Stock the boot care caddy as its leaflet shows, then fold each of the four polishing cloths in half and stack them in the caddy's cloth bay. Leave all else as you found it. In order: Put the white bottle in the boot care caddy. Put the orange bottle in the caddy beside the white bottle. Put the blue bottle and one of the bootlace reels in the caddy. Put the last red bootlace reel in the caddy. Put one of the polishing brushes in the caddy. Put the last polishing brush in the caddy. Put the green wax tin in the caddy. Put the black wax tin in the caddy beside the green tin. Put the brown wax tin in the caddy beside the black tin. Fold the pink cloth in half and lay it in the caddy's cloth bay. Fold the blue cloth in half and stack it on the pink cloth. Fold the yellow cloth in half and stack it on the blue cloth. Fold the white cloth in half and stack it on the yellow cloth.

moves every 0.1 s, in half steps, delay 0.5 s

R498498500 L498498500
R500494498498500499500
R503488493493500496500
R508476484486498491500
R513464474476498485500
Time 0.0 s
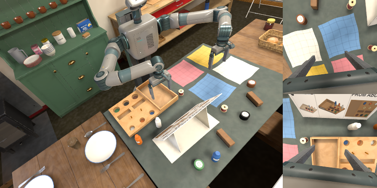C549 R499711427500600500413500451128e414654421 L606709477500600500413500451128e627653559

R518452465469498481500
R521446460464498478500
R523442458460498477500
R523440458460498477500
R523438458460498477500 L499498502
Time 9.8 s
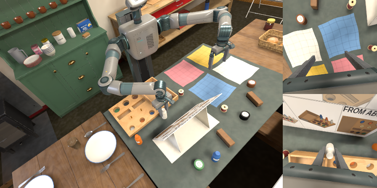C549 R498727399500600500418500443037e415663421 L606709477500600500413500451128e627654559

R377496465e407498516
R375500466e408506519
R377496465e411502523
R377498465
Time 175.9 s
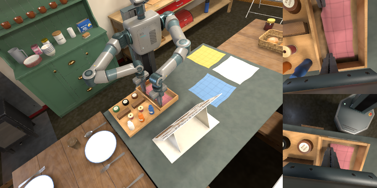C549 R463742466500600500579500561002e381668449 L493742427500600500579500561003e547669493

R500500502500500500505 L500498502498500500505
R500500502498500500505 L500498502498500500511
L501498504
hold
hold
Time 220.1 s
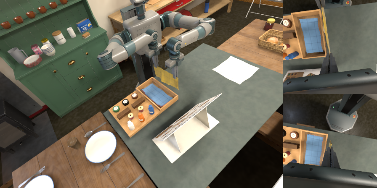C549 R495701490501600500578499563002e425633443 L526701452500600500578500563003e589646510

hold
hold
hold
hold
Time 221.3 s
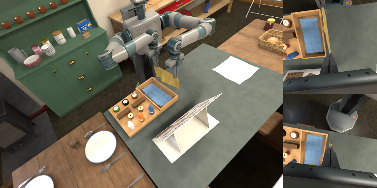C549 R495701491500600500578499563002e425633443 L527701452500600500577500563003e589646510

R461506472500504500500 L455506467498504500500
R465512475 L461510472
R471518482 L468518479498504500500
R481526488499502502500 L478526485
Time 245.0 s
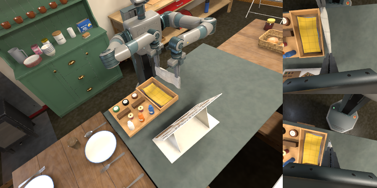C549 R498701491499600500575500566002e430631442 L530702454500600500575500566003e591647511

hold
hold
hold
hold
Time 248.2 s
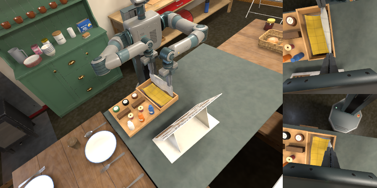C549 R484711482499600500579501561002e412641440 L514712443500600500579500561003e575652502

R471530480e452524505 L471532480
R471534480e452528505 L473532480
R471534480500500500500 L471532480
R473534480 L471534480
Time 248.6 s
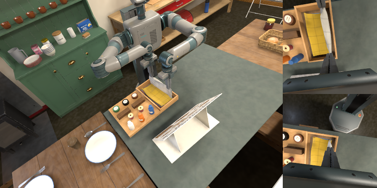C549 R481717480499600500579501561002e407646440 L512717441500600500579500561003e572655500

R471534480 L471534480
R471534480 L473534480
R471534480 L473534480
R473536480 L473536480
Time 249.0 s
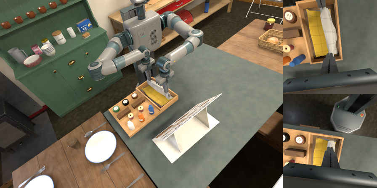C549 R476723476499600500579500561002e399650441 L506723437500600500579500561003e565659498

R473536480 L473534480
R476534483 L476532483
R478530485 L478530487
R483526490 L483528490
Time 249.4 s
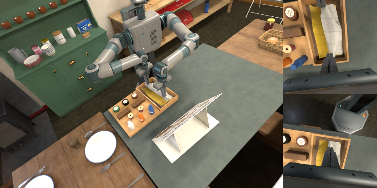C549 R471729472500600500579500561002e392655443 L501729433500600500579500561003e559663496

R486524491 L486524491
R488520494 L490518492
R491514496 L491514496
R496508499
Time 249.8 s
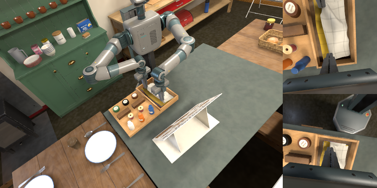C549 R467736468500600500579500561002e386659445 L497735429500600500579500561003e552667494

hold
hold
hold
hold
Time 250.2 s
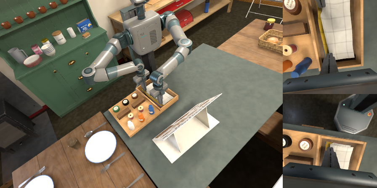C549 R464740466500600500579500561002e383662446 L494740427500600500579500561003e548669494

R500498502500500500510 L500498502500500500510
R500498502500500500505 L500498502500500500505
hold
L501498504500500500503
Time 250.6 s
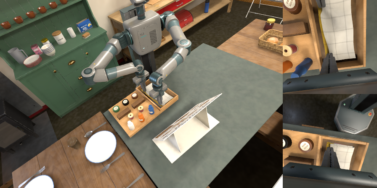C549 R464741466499600500579500561002e383662446 L494741427500600500579501561003e548669494

R501498504498500500508
hold
hold
R500498502500500500500
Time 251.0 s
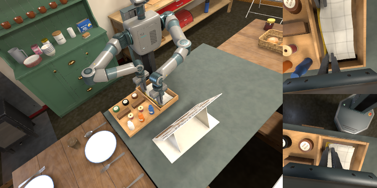C549 R464741466499600500579500561005e383662446 L494741427500600500579500561005e548669494

hold
hold
hold
hold
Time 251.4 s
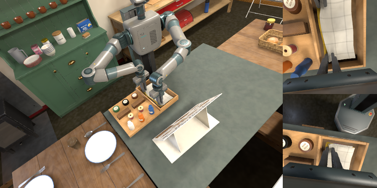C549 R464741466499600500579501561013e383662446 L494741427500600500579500561014e548669494

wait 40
R500498502500500500507 L500496502500500500506
R500496500 L500496500
R498492499 L498492499
R495486497 L493486497
R493480497e487484505 L491478498
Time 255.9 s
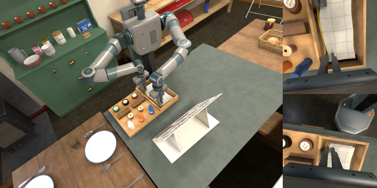C549 R464741466499600500579501561013e383662446 L494741427500600500579500561014e548669494

R491472498 L491470498
R496458501 L496458501500500500503
R501444504500500500503 L503444503e495464497
R510428508500500500508 L511428510500500500505
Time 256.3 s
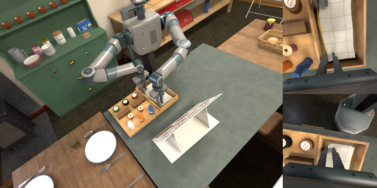C549 R463740466500600500579500561020e382662447 L493740427500600500579500561020e546669494

R516414515 L518414514
R520412516e521450495 L519414518
R518426516e519454495 L516426517
R511450512 L513450511
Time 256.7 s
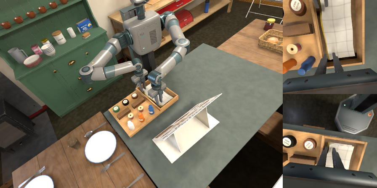C549 R462734465500600500579500561023e380658447 L492734426500600500579500561023e545665493

L506472507
R501490504500500500503 L501490504500500500503
hold
L501498504
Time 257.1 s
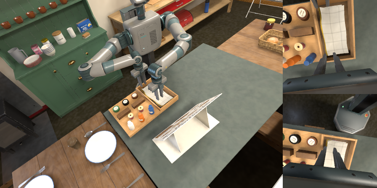C549 R465720467500600500579500561028e383650447 L495720428500600500579500561028e550657494

hold
hold
hold
hold
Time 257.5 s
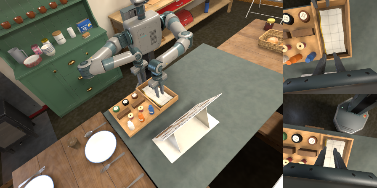C549 R465717468500600500579500561031e384648447 L495717428500600500579500561031e550655494

R508494506500500500504 L506494507500500500504
R515488513500500500517 L516488515500500500517
R532476523 L531476526
R545468533500500500515 L545466535500500500515
R557458542 L555458543
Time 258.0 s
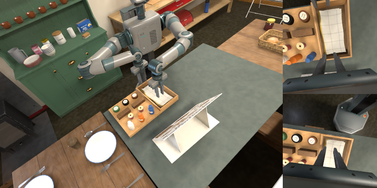C549 R465717468500600500579500561031e384648447 L496717429500600500579500561031e550655494

R562454547500500500516 L562454547500500500516
R565452550 L565452549
R565452550500500500516e590452489 L565452550500500500516e570474529
R565452550e589450496 L565452550e568472529
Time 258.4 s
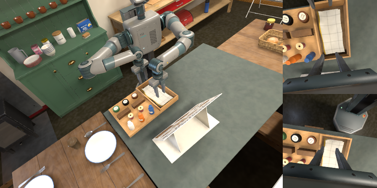C549 R468715470500600500579500561061e390645445 L498715431500600500579500561061e556653496

R565452550500500500516 L565452550502500500516
R565452550 L565450549
R565452549500500500512 L563452549502500500513
R560456546 L560454547
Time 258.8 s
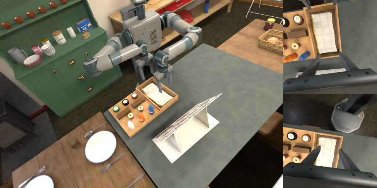C549 R479707477500600500579500561093e405638442 L509707438500600499579500561093e570650500

R555460543500500500505 L555458543500500500504
R543468535 L543468535
R531476526 L530478524
L516488515
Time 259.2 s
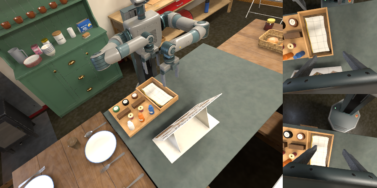C549 R490699485500600500579501561123e420629442 L520699446500600499579500561123e582645506

L506492507502500500500
R500498502
hold
hold
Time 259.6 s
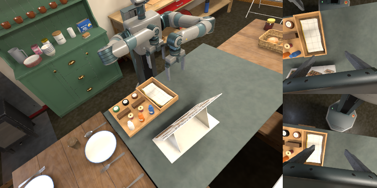C549 R499693492499600499579501561128e431623444 L529693453500600499579501561128e590643511

hold
hold
hold
hold
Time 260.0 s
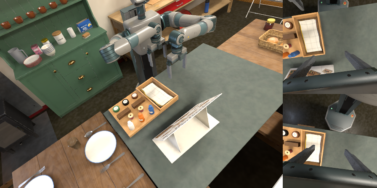C549 R500692493499600500579501561128e432623444 L530692454500600500579500561128e590642512

hold
hold
hold
hold
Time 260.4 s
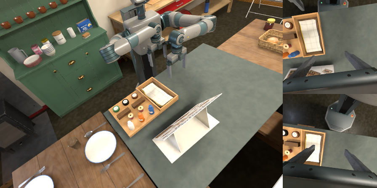C549 R500692493500600500579501561128e432623444 L530692454500600500579500561128e590642512

hold
hold
hold
hold
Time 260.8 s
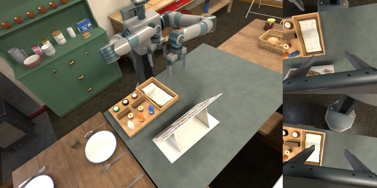C549 R500692493500600500579501561128e432623444 L530692454500600500579500561128e590642511

done
